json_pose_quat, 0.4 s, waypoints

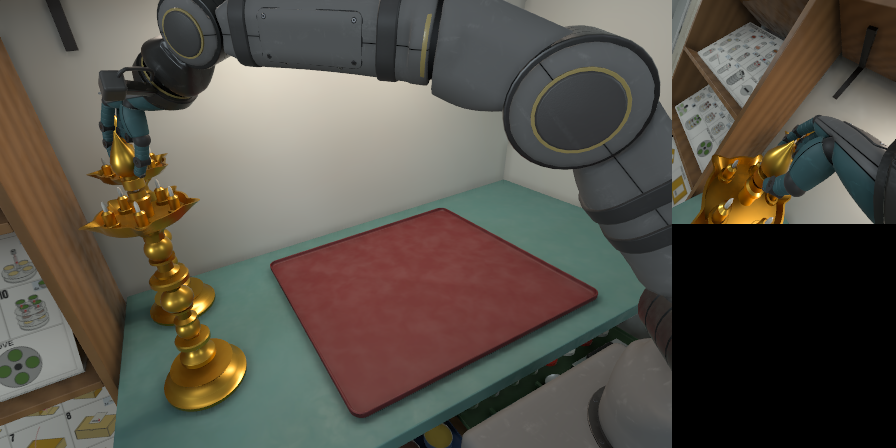R 502 456 1261, 21 35 -91, 85 39 35, 26, tips 9 11 105, 16 63 105, 6 37 59. Base. Camera -20 394 1378, 82 -33 -47, -42 -90 -10
{"arm": {"position": [0.502, 0.456, 1.261], "rotation": [0.001, 0.510, 0.835, 0.207], "gripper": 0.026, "thumb": [0.009, 0.011, 0.105], "index": [0.016, 0.063, 0.105], "middle": [0.006, 0.037, 0.059]}, "base": [0.000, 0.000, 0.000]}

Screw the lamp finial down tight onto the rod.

{"arm": {"position": [0.503, 0.455, 1.261], "rotation": [0.001, 0.510, 0.835, 0.208], "gripper": 0.008, "thumb": [-0.001, 0.025, 0.105], "index": [0.026, 0.049, 0.104]}}
